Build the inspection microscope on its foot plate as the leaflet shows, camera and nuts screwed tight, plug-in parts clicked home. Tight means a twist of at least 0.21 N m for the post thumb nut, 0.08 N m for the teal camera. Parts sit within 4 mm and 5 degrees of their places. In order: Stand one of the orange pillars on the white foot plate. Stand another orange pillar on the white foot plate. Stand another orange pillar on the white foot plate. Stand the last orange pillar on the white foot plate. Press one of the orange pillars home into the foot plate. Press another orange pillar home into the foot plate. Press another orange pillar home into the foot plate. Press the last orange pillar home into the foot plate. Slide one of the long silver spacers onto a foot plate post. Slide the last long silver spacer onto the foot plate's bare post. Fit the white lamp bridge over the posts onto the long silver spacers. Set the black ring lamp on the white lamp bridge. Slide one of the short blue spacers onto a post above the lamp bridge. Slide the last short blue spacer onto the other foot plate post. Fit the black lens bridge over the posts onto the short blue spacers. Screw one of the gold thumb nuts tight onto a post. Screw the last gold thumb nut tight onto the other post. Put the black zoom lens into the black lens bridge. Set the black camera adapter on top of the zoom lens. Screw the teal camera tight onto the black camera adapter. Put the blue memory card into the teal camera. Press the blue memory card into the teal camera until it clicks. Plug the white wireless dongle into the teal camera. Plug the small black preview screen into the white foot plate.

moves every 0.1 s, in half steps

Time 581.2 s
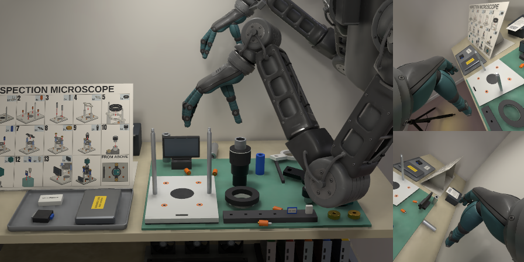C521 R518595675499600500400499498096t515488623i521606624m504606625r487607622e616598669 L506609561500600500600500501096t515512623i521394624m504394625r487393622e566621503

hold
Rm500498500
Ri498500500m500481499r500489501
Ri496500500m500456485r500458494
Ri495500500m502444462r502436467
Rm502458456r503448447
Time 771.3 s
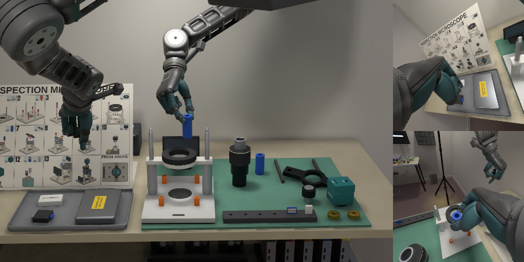C521 R490621603540586470440500420010t515529624i515563625m507545563r490543556e553541672 L428627563500600500543500410000t521456580i517452625m506457575r490460566e431534462

R421438450500508502500e440484491
R425440451500508502500e436480489
R429442453500506500500
R443460461498506500500
R464490477
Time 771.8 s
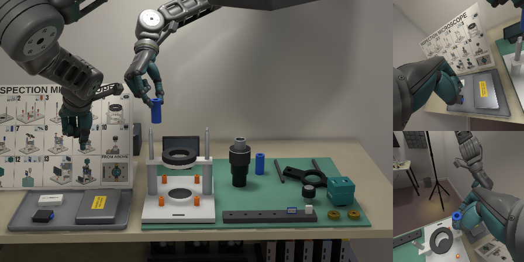C521 R469605589538587467435500424010t515529624i515563625m507545563r490543556e538537668 L428627563500600500543500410000t521456580i517452625m506457575r490460566e431534462

R484510488
hold
R498502500
hold
R500502500
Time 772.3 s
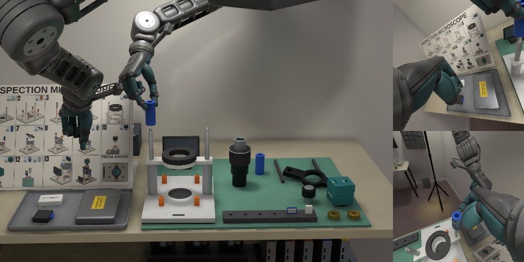C521 R467607588537587467434499425010t515529624i515563625m507545563r490543556e536539667 L428627563500600500543500410000t521456580i517452625m506457575r490460566e431534462

hold
hold
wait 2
R498504500
R498508500502500500500
R498510500
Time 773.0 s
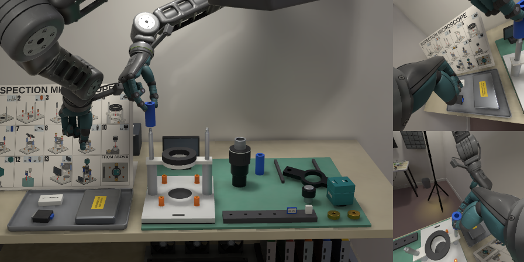C521 R467608588537587467434500425010t515529624i515563625m507545563r490543556e536539666 L428627563500600500543500410000t521456580i517452625m506457575r490460566e431534462

R500510500
R500512500
R500512500
R500512500
R500512500
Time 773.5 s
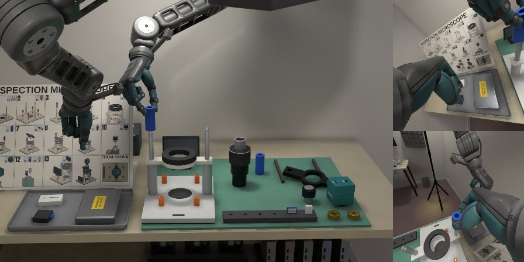C521 R467610588537587467434500425010t515529624i515563625m507545563r490543556e536540665 L428627563500600500543500410000t521456580i517452625m506457575r490460566e431534462

R500512500
R500512500
R500512500
R500512500
hold
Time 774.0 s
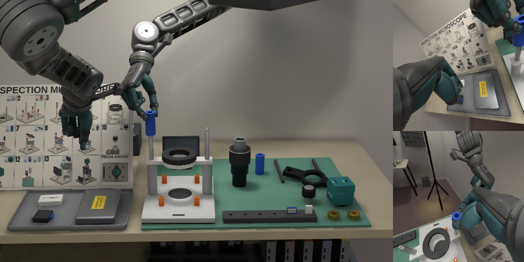C521 R467614588537587467434500425010t515529624i515563625m507545563r490543556e536542664 L428627563500600500543500410000t521456580i517452625m506457575r490460566e431534462

hold
hold
R500522502
R500544502e496516486
R502562500e494524478
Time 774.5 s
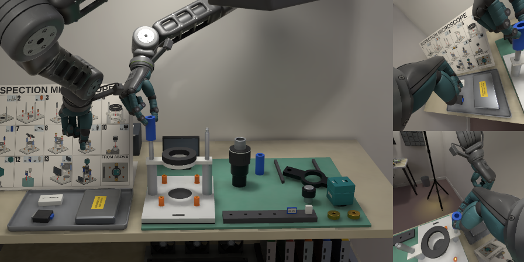C521 R467618588537587467434500425010t515529624i515563625m507545563r490543556e535544663 L428627563500600500543500410000t521456580i517452625m506457575r490460566e431534462

R500562500
R502552500
R500536500
R500524500
R500516500
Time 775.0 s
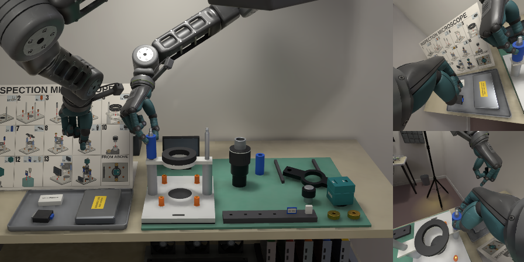C521 R467630588537587467434500425010t515529624i515563625m507545563r490543556e535550658 L428627563500600500543500410000t521456580i517452625m506457575r490460566e431534462

R500510500
hold
hold
hold
R500500500
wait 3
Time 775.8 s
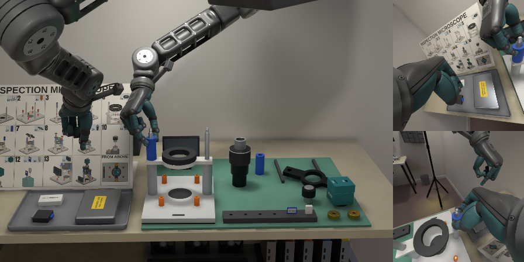C521 R466631588537587467434500425010t516529624i515563625m507545563r490543556e534550657 L428627563500600500543500410000t521456580i517452625m506457575r490460566e431534462

R500500500t499513497
hold
hold
hold
Rt500509498i501492498
R500502500t500502499i500497499
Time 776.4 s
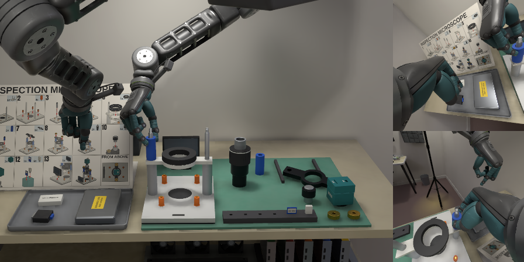C521 R466631588537587467434500425010t515529624i515563625m507545563r490543556e534550657 L428627563500600500543500410000t521456580i517452625m506457575r490460566e431534462

R502504500t500499500i500501500
Rt500497500i500503500
Rt500495500i500506500m500500501r500500501
R500500500t500489500i500512500m500500502r500498505
Rt500492500i500510500m500500506r500497506
